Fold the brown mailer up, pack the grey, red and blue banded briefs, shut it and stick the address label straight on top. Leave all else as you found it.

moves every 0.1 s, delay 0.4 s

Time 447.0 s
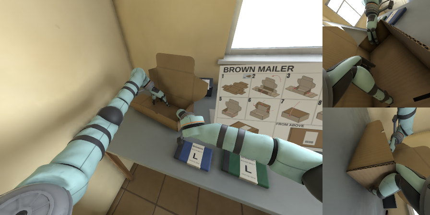C541 R517611349531583547450472582005t512528603i518542605m504550604e574570264 L487609379507600504407506537060t512510603i513413605m505463562e444572319 E529528

L484476487494478497500t500488503i500510502m500500498
L480480489494478497500t500497500i500499498m501500500
L476484491495478497500t500496501i500499500
L473488494495478498500t500485501i500512501m500500499
L471491496495478498500t500501499i500499497m500500501
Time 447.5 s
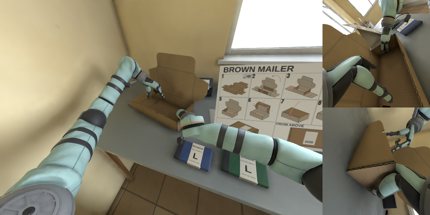C541 R517611349531583547450472582005t512528603i518542605m504550604e574570264 L481590373506600501401506511053t513507604i513420606m505463562e426572316 E529528

L469492496496477498500t500503496i500496496m500500501
L469493495496477499500t500505494i500493494
L473496490496475499500t500500493i500500493
L478499483497473498500t500498494i500503494e468494472
L487504473498471498500t500496494i500503494e468495468
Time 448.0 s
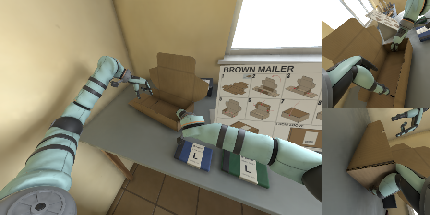C541 R517611349531583547450472582005t512528603i518542605m504550604e574570264 L468582369512599495406510468035t513494607i513429608m505463561e407570307 E529528

L495509465498469499500t500495493i500504494e471495467
L499511462498469499500t500495495i500504496e477494471
L500510464498472498500t500491499i500509499m500500498
L501506477499483498500t500500499i500501498m499500500
L501502492499494500500t500498499i500502499
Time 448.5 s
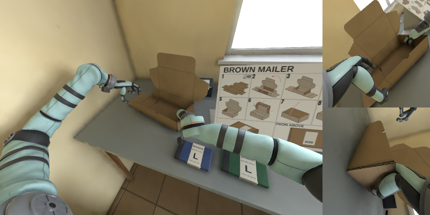C541 R518611349531583547450472582005t513528603i518542605m504550604e575570264 L455582361517598497434510426039t513496597i513426597m506463563e389566292 E529528

Lt500492498i501507498m500500498
Lt500501498i500498499m501500500
L500498499
Lm500500501
L500497500
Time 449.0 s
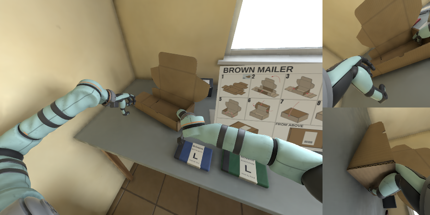C541 R518611349531583547450472582005t513528603i518542605m504550604e575570265 L455587348519598503468510406030t513490593i513432593m505463562e381564281 E529528

L499497500
hold
hold
R506498496501496500500
R511498494501491500500
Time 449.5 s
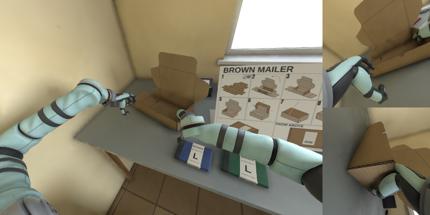C541 R518611349531583547450472582005t513528603i518542605m504550604e574570265 L455587348519598503468509406031t513490591i513431592m505463562e381564282 E529528

R514498493501490501500 L501498499
R513499493500490501500
R512499494500489500500t507535479i497474483m500492495
R512499494500489500500
R512499494500490501500
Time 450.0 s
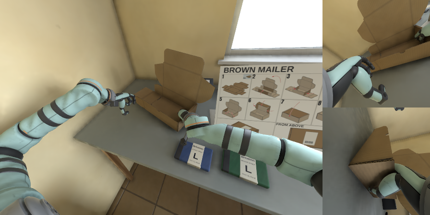C541 R520611348528582549445472579005t515528604i518543605m503548603e579569263 L455587348519598502468509406031t513491591i513430592m505463562e381564281 E529528

R511499495500490501500
R507498497t505534480m502494497
R503498498500498500500
hold
Rt503534480
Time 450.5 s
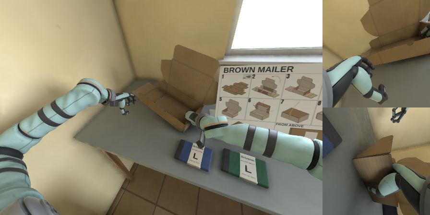C541 R526611346517583553430472566004t518529603i518544605m502546602e590566259 L455587349519598503468509406031t513491591i513430592m505463562e381564282 E529528

hold
hold
hold
R501497497
R501497496t502534480
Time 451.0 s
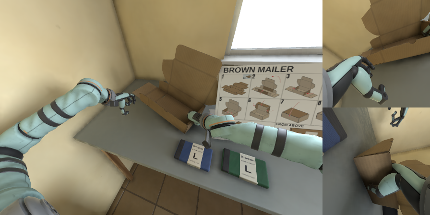C541 R528611345514583554427472562003t518529603i518544605m504546602e592564258 L455587348519598503468509406031t513491591i513430592m505463562e381564281 E529528

hold
hold
R500498499498498496500
R499498499496496493500
R498498499495496492500
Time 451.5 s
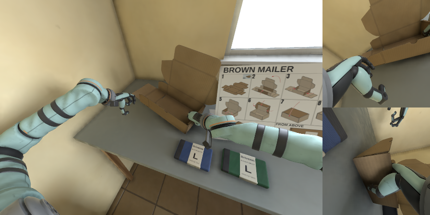C541 R528610344514583554427472562003t517529603i518544605m504546602e592564258 L455587348519598503468509406031t513491591i513430592m505463562e381564281 E529528

R499498499495495491500
R500498499496493492500t502534480
R499498499498491493500e490480506
R499498498499490494500
R500498498500490495500
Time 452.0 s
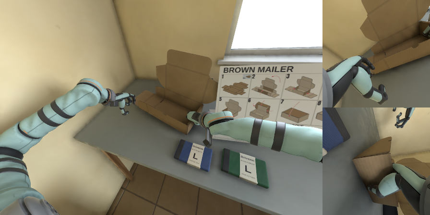C541 R527611344519584550422482560004t516529603i518544605m504546602e590557261 L455587348519598503468509406031t513491591i513430592m505463562e381564281 E529528

R500498498501490497500
R500499498502489498500t501534480i497472482m499495498
R500500498503488499500
R501500498503489499500e495490501
R502500499503494499500
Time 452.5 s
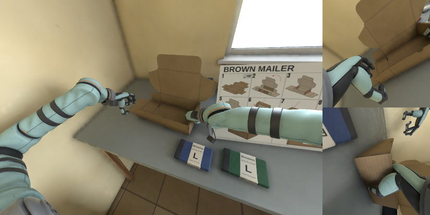C541 R527610344522584550412495547003t516529603i518544605m504546602e585545263 L455586348519598503468509406031t513491591i513430592m505463562e381563281 E529528

R501500499502498499500
Rt500534481m501496498
hold
R500499498500500500500
hold
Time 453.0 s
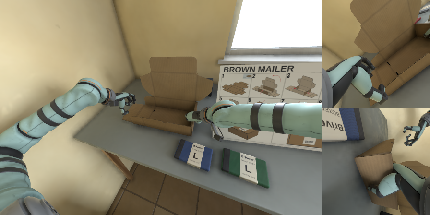C541 R527610344514582555405496530003t516529603i518544605m503545603e584540263 L455586348519598503468509406031t513491591i513430592m505463562e381564282 E529528

Rt499534481
hold
R500499498500500500500
hold
hold
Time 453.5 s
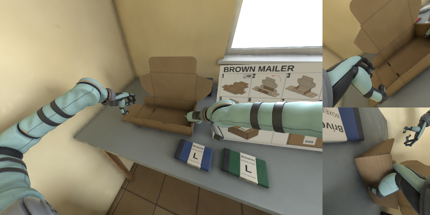C541 R526610344514583554405496530003t516529603i518544605m504546603e583539263 L455586348519598503468509406031t513491591i513430592m505463562e381563281 E529528

hold
Rt499533482i497473483m500496498
R501499498502500499500t498517493i499486493m500498499
R501499499503499499500t500499500i500501500m501500500
R502499500m500501500
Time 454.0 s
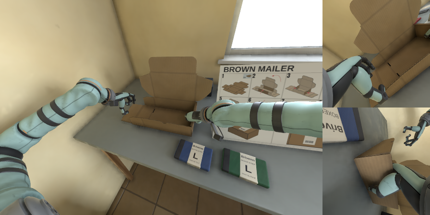C541 R526610344514583554405496531003t515529603i518544605m504546603e583539263 L455586348519598503468509406031t513491591i513430592m505463562e381564281 E529528

Rt501499500i502501500m500502500
Ri501501500
Rt500500499m500502500
R500498498t500498499i501503499m500502500
R500498498501500500500m499500500
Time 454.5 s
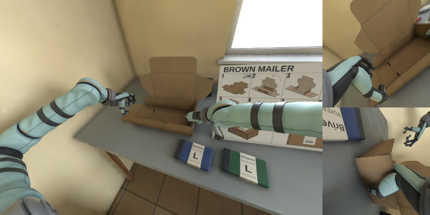C541 R527610344514582555405496530008t516526604i517546606m504547603e583539263 L455586348519598503468509406031t513491591i513430592m505463562e381564281 E529528

R500498498t498495500i500509500m500505501
R500498498t498498501i500507501m500504502
Rt498496502i500508501m500508502
R500497498i500505500m500506501
hold
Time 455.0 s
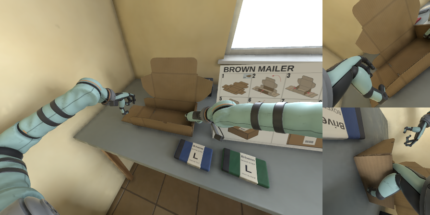C541 R527609344514582556405496530012t516524603i518549605m503549603e583540263 L455586348519598503468509406031t513491591i513430592m505463562e381564281 E529528

Rt499500500m500502500
hold
Rm500501500
hold
hold
hold
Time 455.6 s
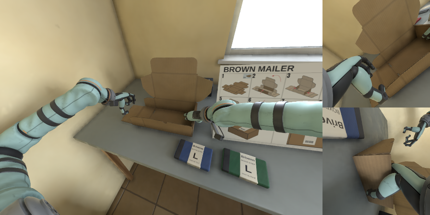C541 R527609344514581556405496530026t513520605i518559605m503559605e583539263 L455586348519598503468509406031t513491591i513430592m505463562e381564281 E529528

hold
R499499497
R499499496
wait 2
R500498497
R499492495500503503500t500497500i500503500m500503500
R499486493499506505500
R499484492498507506500t500495500i500505500m500505500
R500484493498507507500t500498500i500502500m500502500
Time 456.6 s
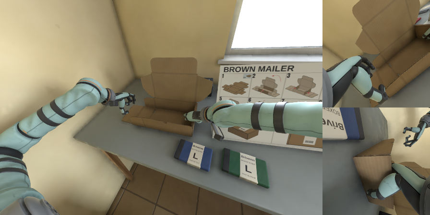C541 R526609344514581556405496530026t513520605i518559605m503559605e584539263 L455586348519598503468509406031t513491591i513430592m505463562e381564281 E529528

R499484494498508507500t500495500i500505500m500505500
R498484494497508507500t500498500i500502500m500502500
R498484495496508509500t500494500i500506500m500506500
R498483495495509510500t500498500i500501500m500501500
R498483495494510511500t500493500i500506500m500506500
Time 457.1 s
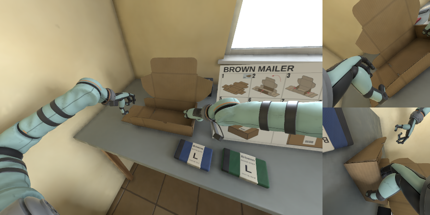C541 R526603342512584553409489539035t513516605i518563605m503563605e588540261 L455586348519598503468509406031t513491591i513430592m505463562e381564281 E529528

R498483496493511512500t500498500i500501500m500502500
R498484497492511512500t500493500i500506500m500507500
R497485498491512513500t500498500i500502500m500502500
R496488499491512513500t500493500i500507500m500506500
R494490499491513513500t500497500i500503500m500502500
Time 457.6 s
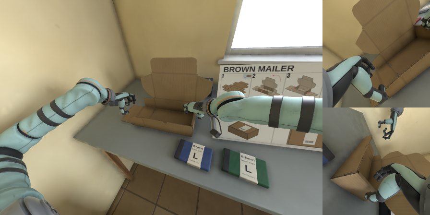C541 R525595339506590543420478556045t512511605i518568605m503568605e592538259 L455586348519598503468509406031t513491591i513430592m505463562e381564281 E529528

R493493501490514514500t500493500i500507500m500507500
R493497502489514514500t500496500i500503500m500503500
R493499503489514514500t500493500i500506500m500507500
R491500504489515514500t500496500i500503500m500504500
R491502505489516513500t500494499i499506500m500506500e487502507
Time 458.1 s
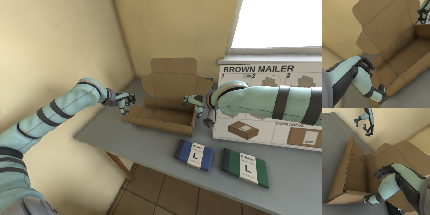C541 R522588339489596525445473579060t512503605i518576605m503576605e590536259 L455586348519598503468509406031t513491591i513430592m505463562e381564281 E529528

R491503505489515513500e487503507
R490505506489515514500t500495499i500505499m500505500e487507508
R489510508489515513500t500498500i500501500m500503500
R485521514492512510500t501497499i500502499m500504500
R482530518495507507500
